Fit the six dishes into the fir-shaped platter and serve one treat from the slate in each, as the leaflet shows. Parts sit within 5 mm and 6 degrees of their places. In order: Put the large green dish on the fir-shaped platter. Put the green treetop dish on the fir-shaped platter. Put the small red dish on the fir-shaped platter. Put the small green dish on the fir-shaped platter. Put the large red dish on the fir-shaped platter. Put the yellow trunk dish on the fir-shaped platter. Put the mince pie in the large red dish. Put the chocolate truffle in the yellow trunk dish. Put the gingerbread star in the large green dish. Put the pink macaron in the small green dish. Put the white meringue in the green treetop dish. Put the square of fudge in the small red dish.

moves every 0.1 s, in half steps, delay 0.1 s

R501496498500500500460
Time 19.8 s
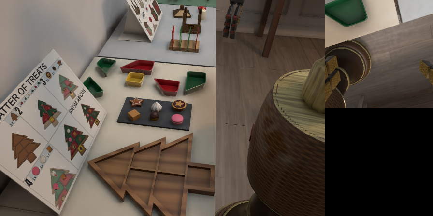C540 R574613509500600501542500591132e597468440

R494496495500504500460
R483496494503510499460
R463496488503522499500
R441496483503532499500
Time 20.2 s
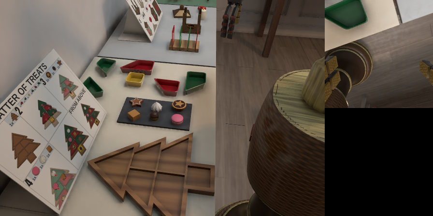C540 R570613508500600502550498587130e595468439

R425498480504540497460
R415498477504544497460
R412500475504546497460
R413506476504546497460
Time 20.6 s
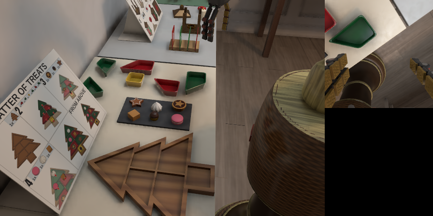C540 R552614504504600504575495566098e586470437

R421522480502544496460
R427542481502544496460
R441560483502546496460
R454574485504546497460
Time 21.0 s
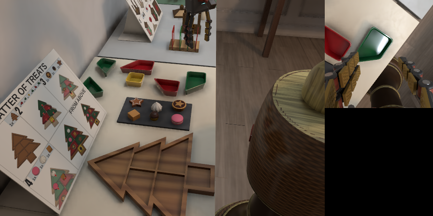C540 R536623500509600503592491537061e573477441

R470582489503546499460
R480586490501546498468
R490582493502544496500
R496574494502542496500
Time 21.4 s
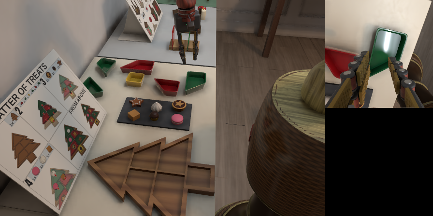C540 R530644498513599500599487500021e563490449

R497554496501536498500
R499534497500524500500
R502516496502512501500
hold
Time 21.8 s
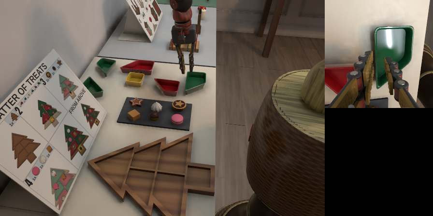C540 R530651498514599498598486485020e560497453

hold
R501496498500500500500
hold
hold
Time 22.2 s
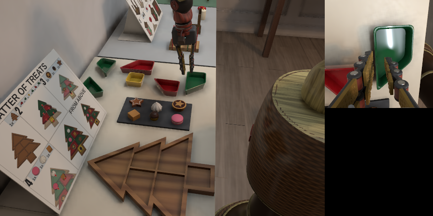C540 R530651498514599498598486484020e560497453

hold
hold
R503492495
hold
hold
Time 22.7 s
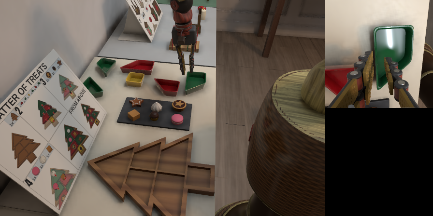C540 R530650498514599498598486484020e560496452

hold
hold
R503504499
R507514499
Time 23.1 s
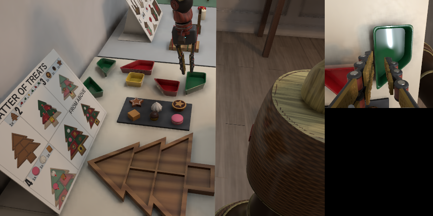C540 R530651498514599498598486484020e560497453

R507526499
R504532500
R503536499502498501500
R504538497
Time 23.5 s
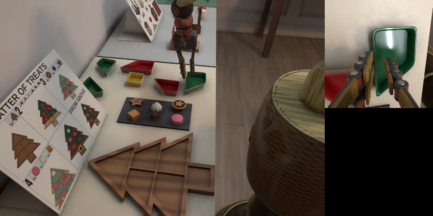C540 R531658498514599498598486485020e558502455

R502532496
R502524496500500500500
R501514498
R501508498
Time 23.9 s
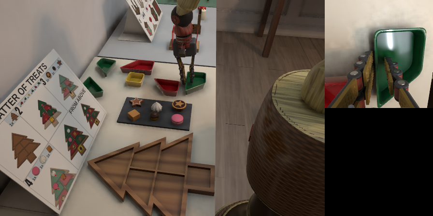C540 R531665498514599498598486485020e557506457

R502502496
hold
R501496498
hold
R501498498500500500480
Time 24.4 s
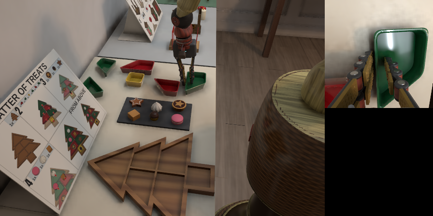C540 R531665498514599498598486485020e557507458

hold
hold
hold
hold
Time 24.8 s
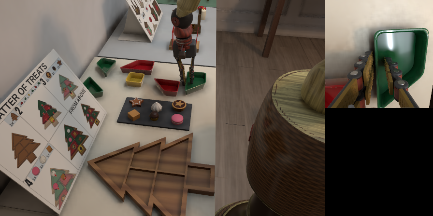C540 R531665498514599498598486485010e556507458

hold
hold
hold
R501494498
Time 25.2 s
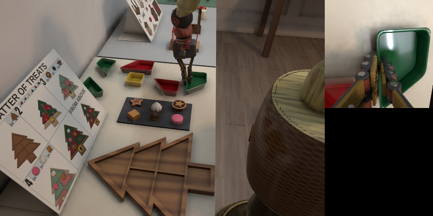C540 R531665498514599498598486485004e556507458

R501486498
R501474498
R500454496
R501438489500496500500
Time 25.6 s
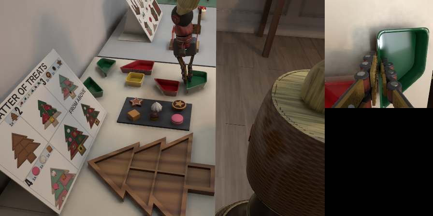C540 R531661498513599498598486485007e558503456

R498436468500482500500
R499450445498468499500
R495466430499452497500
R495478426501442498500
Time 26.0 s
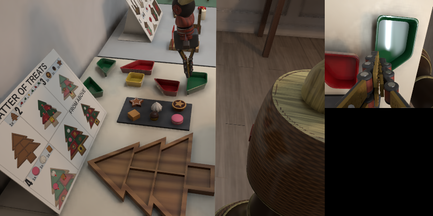C540 R531650488514599501599486508000e559493446

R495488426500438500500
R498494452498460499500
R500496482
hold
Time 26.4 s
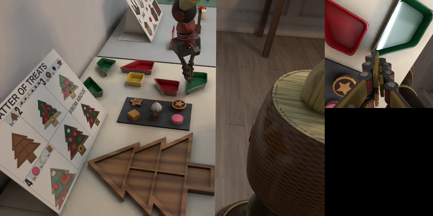C540 R530649478513599506592485536000e558489439

R502498501500500500520
R504498506500504500500
R504496518500514500500
R506496541500528500500
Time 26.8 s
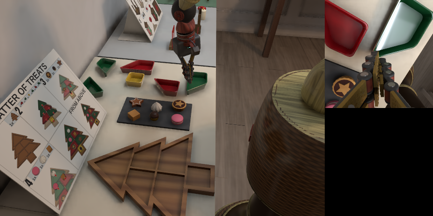C540 R530649481514599505594485530000e558490441

R508498563500540500500
R507504573499546502500
R509510570499548502500
R507514548500540500500
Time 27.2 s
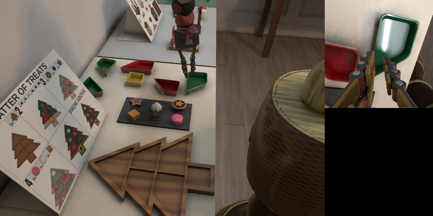C540 R531650495514599499599486500020e560495450

R504516522502526501500
R502510505502514501500
R501502498
hold
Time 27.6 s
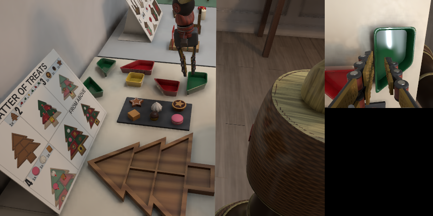C540 R532653498514599497598486487020e560498454

hold
R503506499503500499500
R505518498503502499500
R505532498
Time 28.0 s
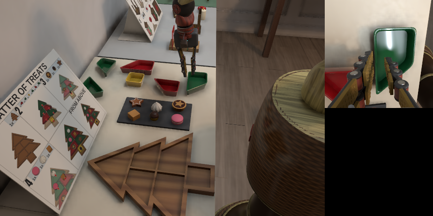C540 R532655498514599498598486487020e560500454

R505538498
R504538497
R501530498
R499518497
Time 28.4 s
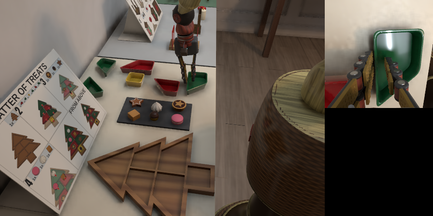C540 R533664499514599498598486486020e558506457

R499510497
R501502498
hold
hold
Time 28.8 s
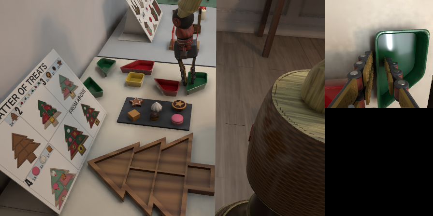C540 R533666499514599499598486486020e557507458

hold
R501496498500502500480
hold
hold
hold
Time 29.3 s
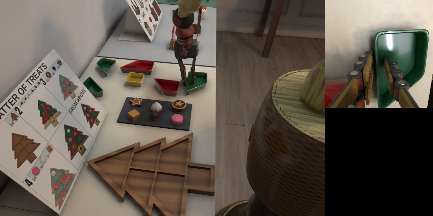C540 R533666499514599498598486486020e557507458

hold
hold
hold
R502498496
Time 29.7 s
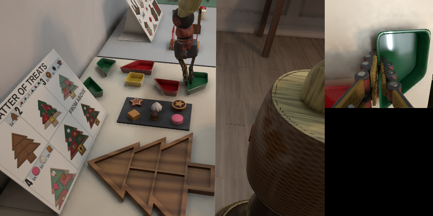C540 R533666499514599498598486486004e557507458

hold
hold
R502492496
R502482496
